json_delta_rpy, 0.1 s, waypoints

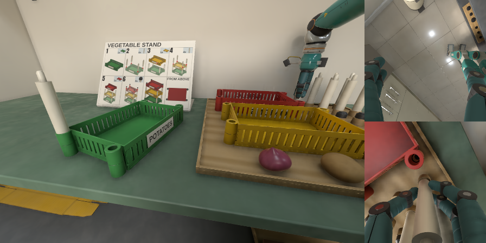R 273 -790 925, -2 -2 -100, 7 -100 2, 11, tips 0 -17 145, 12 13 146, -12 8 146. L 234 521 1116, 0 0 -100, 0 -100 0, 126, tips 0 75 145, 12 -74 147, -12 -74 147. Base. Head -42 24. Camera 176 -62 1050, 68 -61 -41, -67 -74 0

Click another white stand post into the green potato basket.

{"right": {"position": {"x": 3.3, "y": 5.1, "z": 38.0}, "rotation": {"roll": 0.0, "pitch": -0.1, "yaw": 0.0}, "grip": 0.00, "thumb": {"thumb_x": 0.0, "thumb_y": 19.6, "thumb_z": -8.8}, "index": {"index_x": 0.0, "index_y": -15.8, "index_z": -6.9}, "middle": {"middle_x": 0.0, "middle_y": -14.4, "middle_z": -6.6}}, "left": {"position": {"x": -0.2, "y": 0.3, "z": 0.0}}, "base": {"forward": 0.6, "left": 0.4, "turn_left": 0.0}, "head": {"pan": 0.5, "tilt": -0.3}}
